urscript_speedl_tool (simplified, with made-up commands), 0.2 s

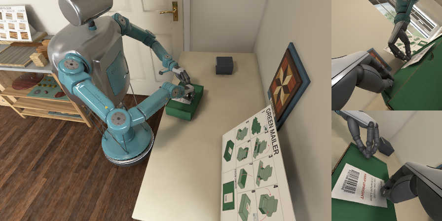R 64 734 732, 15 98 13, 75 -19 63, 0, tips 13 46 122, 18 52 126, 4 49 124. L 61 736 863, 43 71 -56, -42 70 57, 0, tips 15 -45 123, 22 -53 126, 4 -50 126. Base. Camera 1561, -7 74 66, 100 10 0

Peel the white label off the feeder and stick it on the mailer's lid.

right: speedl(in_tool([0.058, -0.042, -0.015, 0.07, -0.05, 0.25]), a=5)
right: rq_move(255)
right: set_thumb([0.000, 0.000, 0.000])
right: set_index([0.000, 0.000, 0.000])
right: set_middle([0.000, 0.000, 0.000])
left: speedl(in_tool([0.000, 0.000, 0.000, 0.00, 0.00, 0.00]), a=5)
left: rq_move(254)
left: set_thumb([0.007, -0.049, -0.025])
left: set_index([-0.004, 0.033, -0.018])
left: set_middle([-0.002, 0.013, -0.012])
set_base([0.000, 0.000, 0.00])
